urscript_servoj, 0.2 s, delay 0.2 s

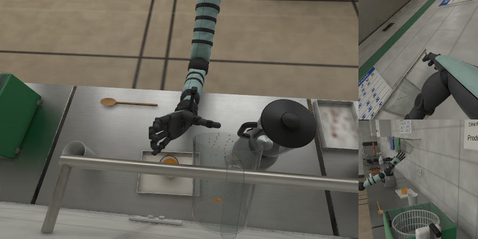R joints 7 46 76 -2 16 92, 735 -45 452, 57 56 60, 36 -83 44, 96, tips 15 -38 107, 29 132 104, 5 133 105, -19 133 101, -45 125 81. Torso joints 224. Base. Camera 899 -46 880, -41 -7 -91, -8 100 -4
servoj([0.1208, 0.7963, 1.3230, -0.0360, 0.2851, 1.6114])
rq_move(0)
set_thumb([0.015, -0.038, 0.107])
set_index([0.029, 0.132, 0.104])
set_middle([0.005, 0.133, 0.105])
set_ring([-0.019, 0.133, 0.101])
set_little([-0.045, 0.125, 0.081])
set_torso([0.224])
set_base([0.000, 0.000, 0.0000])

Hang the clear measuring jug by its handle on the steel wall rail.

halt
